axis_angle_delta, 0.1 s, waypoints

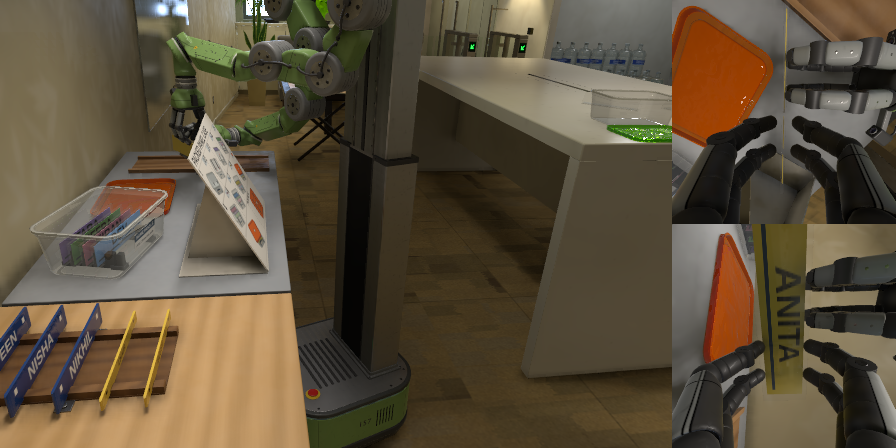R 380 -329 975, 97 25 -1, 1 0 100, 42, tips 18 -28 147, 18 30 147, -18 30 147, -18 -31 147. L 378 -260 1013, 0 0 -100, -97 -25 0, 16, tips 19 16 147, 18 -16 147, -18 -16 147, -18 16 147. Base. Camera 694 1243 1410, -44 -80 -41, -88 47 3

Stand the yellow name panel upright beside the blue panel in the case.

right position: 0.0 -0.1 0.0; rotation: -0.52 0.78 0.34 0.6; gripper: 2.8; thumb: 0.0 1.8 -0.6; index: 0.0 -2.6 -0.8; middle: 0.0 -2.5 -0.8; ring: 0.0 2.6 -0.8
left position: 0.0 0.0 -0.5; rotation: 0.34 -0.05 -0.94 0.2; gripper: 1.6; thumb: 0.0 0.0 0.0; index: 0.0 -0.1 0.0; middle: 0.0 0.0 0.0; ring: 0.0 0.0 0.0
base: 0.1 0.0 0.0
